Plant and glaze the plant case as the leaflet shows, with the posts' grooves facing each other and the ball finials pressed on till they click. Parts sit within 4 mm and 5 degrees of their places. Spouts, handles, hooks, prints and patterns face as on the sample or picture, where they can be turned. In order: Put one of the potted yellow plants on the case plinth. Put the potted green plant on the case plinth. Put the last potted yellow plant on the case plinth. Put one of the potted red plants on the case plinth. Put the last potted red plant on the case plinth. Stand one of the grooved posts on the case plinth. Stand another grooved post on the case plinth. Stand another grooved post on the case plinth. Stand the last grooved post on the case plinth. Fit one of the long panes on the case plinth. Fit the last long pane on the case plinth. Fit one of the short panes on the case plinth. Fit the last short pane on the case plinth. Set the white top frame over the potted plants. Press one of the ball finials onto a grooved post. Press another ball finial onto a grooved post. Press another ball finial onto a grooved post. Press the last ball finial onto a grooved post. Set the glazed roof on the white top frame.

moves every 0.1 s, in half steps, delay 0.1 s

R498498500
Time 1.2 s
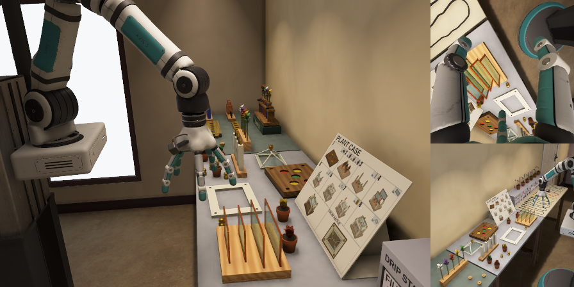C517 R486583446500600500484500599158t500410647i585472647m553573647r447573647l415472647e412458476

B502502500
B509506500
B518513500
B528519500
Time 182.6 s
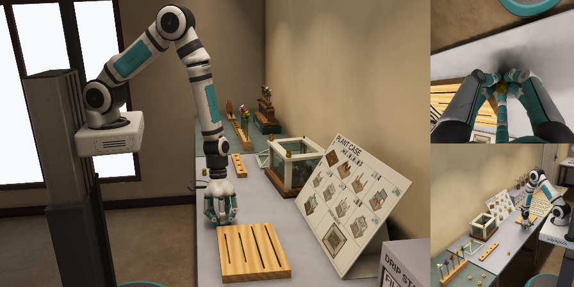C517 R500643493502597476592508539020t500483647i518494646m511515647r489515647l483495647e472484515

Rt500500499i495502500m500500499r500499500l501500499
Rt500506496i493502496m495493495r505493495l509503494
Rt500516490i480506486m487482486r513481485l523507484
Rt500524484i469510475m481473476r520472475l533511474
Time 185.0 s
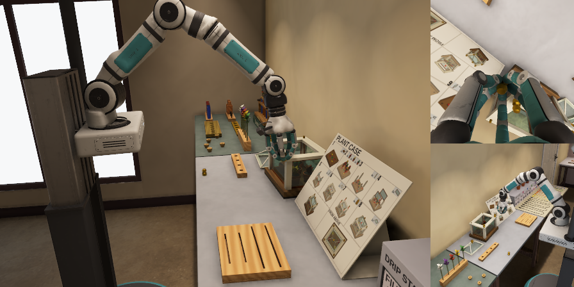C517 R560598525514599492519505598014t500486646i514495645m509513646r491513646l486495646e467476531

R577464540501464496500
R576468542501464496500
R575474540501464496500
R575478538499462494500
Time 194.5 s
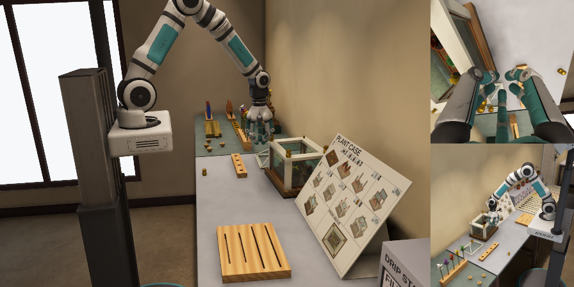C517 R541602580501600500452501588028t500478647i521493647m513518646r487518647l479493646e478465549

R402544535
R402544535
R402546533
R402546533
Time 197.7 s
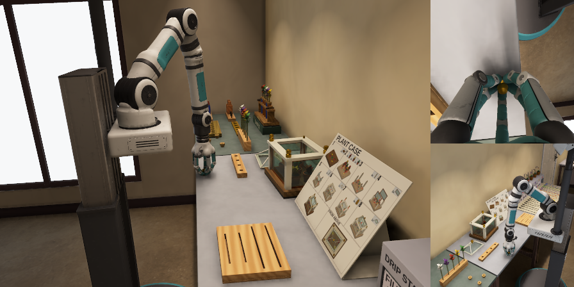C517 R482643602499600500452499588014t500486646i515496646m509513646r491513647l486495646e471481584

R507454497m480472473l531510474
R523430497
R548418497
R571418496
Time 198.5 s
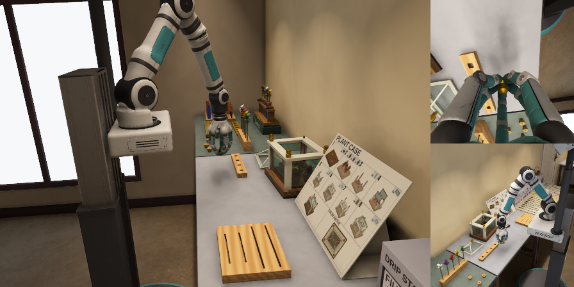C517 R505618601499600500452499588014t500486646i515496646m509513646r491512646l487495646e469467566

R597444496
R597444496
R595442497
R595442495
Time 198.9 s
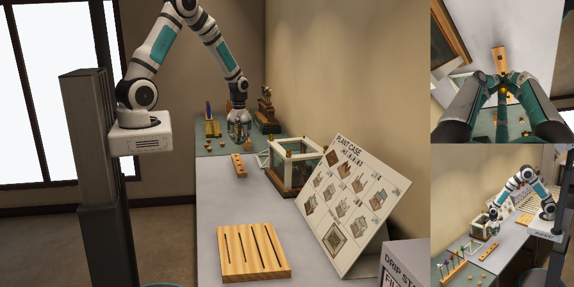C517 R526606601499600500452499588014t500486646i515496646m509513646r491512646l487495646e473466560

R595444495
R597444496
R597446498
R601460497
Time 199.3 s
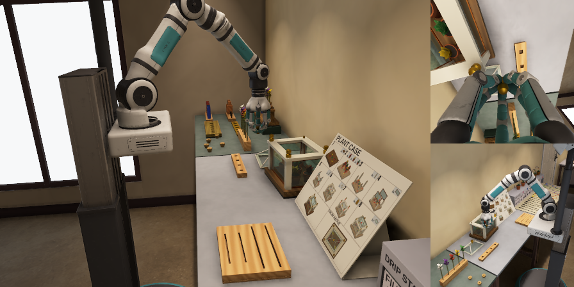C517 R548594600499600500452499588014t500486646i515496646m509513646r491512646l487495646e479469557

R606480496
R610496497
R610504495
R610508495
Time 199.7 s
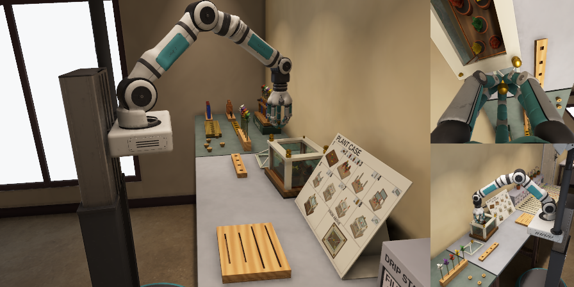C517 R571591600498600500452499588014t500486646i515496646m509513646r491512646l487495646e490478558

R608512496
R593512497
R570510498
R542504497
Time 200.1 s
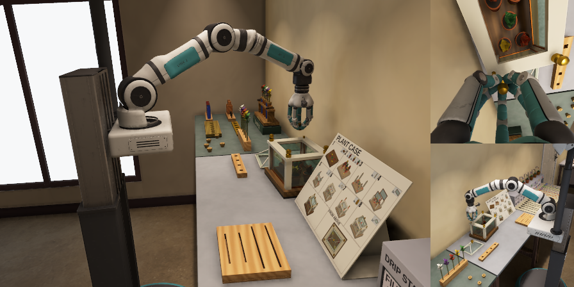C517 R593594600498600500452499588014t500486646i515496646m509513646r491512646l487495646e504496560

hold
hold
hold
hold
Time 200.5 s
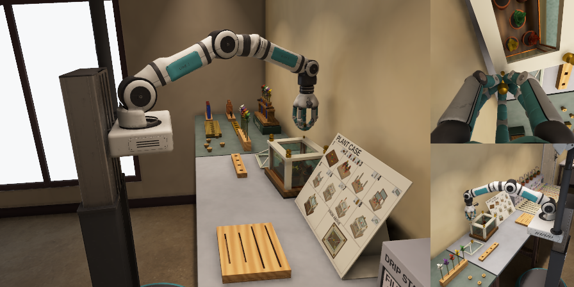C517 R596594600499600500452499588014t500486646i515496646m509513646r491512646l487495646e507502560

R499506498
R498518500
R496526499
R496526499
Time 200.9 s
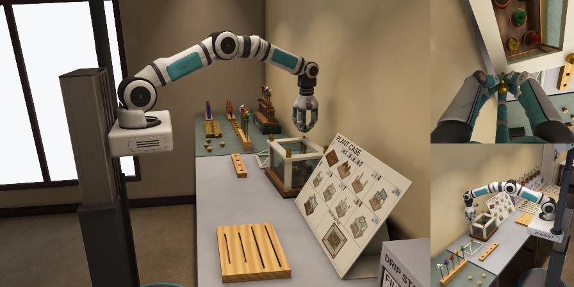C517 R596597600499600500452499588014t500486646i515496646m509513646r491512646l487495646e507503560

R497520497
R497514497
R499508498
hold
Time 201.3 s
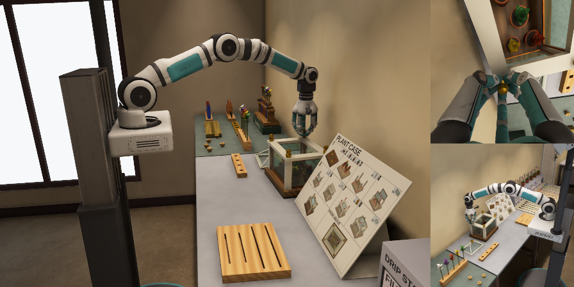C517 R596602600499600500452499588014t500486646i515496646m509513646r491512646l487495646e508505561

R499498498
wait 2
R499504498t500532474i457513457m474465458r527464457l540513459
R499516498t500534471i456514453m473463454r528462452l542514455
R499526498i456514452m473463453r528462451l542514454
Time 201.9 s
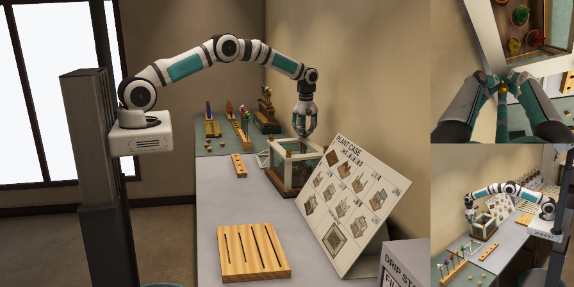C517 R596602600499600500452499588014t500486645i514496646m509513646r491512646l487496645e508506561

R499534498
R497538497
hold
hold
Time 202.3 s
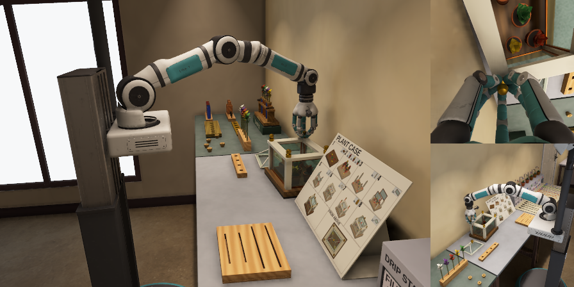C517 R596603600500600501452499588013t500487645i514497645m509512645r491512646l487495645e509507561

R499534498
R497526497
R497516497
R497508495
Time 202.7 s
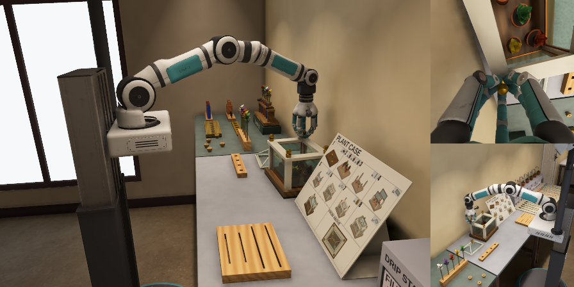C517 R596603600499600501452499588013t500487645i514497645m509512645r491512646l487495645e509507561

R497500495t500527480i463511467m477469468r523469467l535512468
Rt500510495i485504492m491488492r509487492l514505492
R497500497t500499500i499500500m500499500r501500500l501500500
Ri500500499m501500500r500500499l500500499
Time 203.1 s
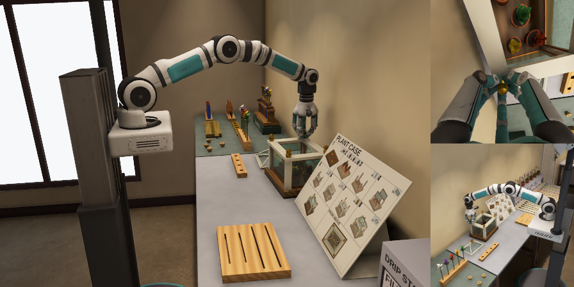C517 R596603600499600500452499588015t500486646i515496646m510513646r490513647l486495646e508506561

Rt500500499i500500499r500500499l500500499
Rt500500499i500501499m500500499r500500499l500500499
Rt500498499i502500499m501501499r499501499l498500499
Rt500494500i505498500m503505500r497505500l494499500
Rt500492500i506497500m504506500r496506500l493498500
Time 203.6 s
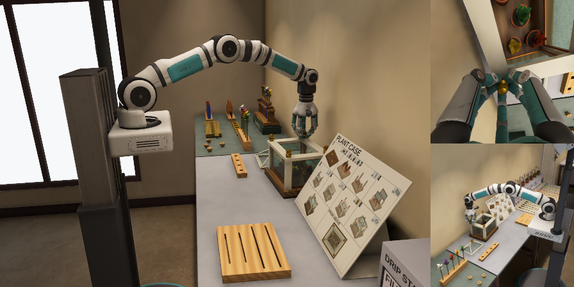C517 R596603600499600500452499588020t500483645i518496646m511514645r489514646l484494645e508506561

Rt500495501m503505501l495498501
R499492498i502499501m501502501r499502501
R499470498l499500501
R496444499
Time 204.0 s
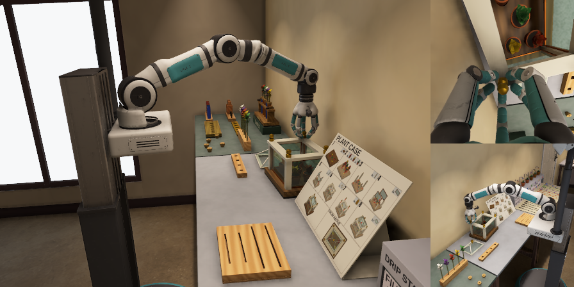C517 R596602600499600500452499588032t500476646i523493646m514520646r485520647l478492646e508506561

R483422510
R467418527500498500500t500499500i501499500m500501500r500501500l499500500
R448448549
R434492563500498500500
